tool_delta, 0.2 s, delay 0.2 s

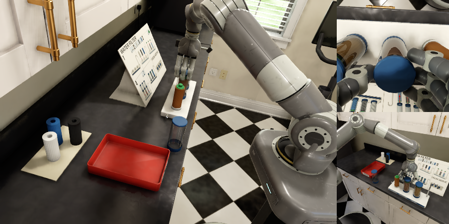R 156 559 1067, 0 100 0, -22 0 -97, 53, tips 0 -37 175, 30 29 176, 0 39 178, -30 27 176. Camera 1640, 8 60 79, 99 -14 0

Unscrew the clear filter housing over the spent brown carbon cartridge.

R500502499500501447485t500522494i500494499m500482496r500496500
